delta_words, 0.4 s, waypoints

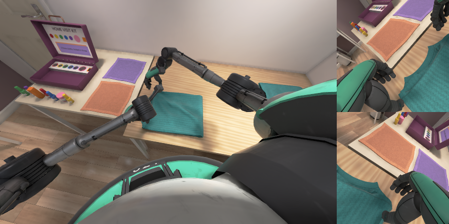R -76 502 482, 9 99 -11, -98 11 17, 51, tips 15 14 125, 21 80 126, 4 81 125, -13 81 121, -27 83 109. L -123 481 256, 13 99 4, 86 -10 -51, 52, tips 15 -13 124, 21 -80 126, 4 -80 125, -12 -81 121, -28 -83 109. Base. Head -20 56. Camera 574, 1 85 52, 100 -2 0

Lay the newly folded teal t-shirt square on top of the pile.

R down 13 away 1 tipnear 1 tipright 1 open 1t500500500i500500500m500500500r500500500 L right 7 down 30 away 8 ccw 21 tipright 3 open 1t500500501i500500500m500500501r500500500l500500500
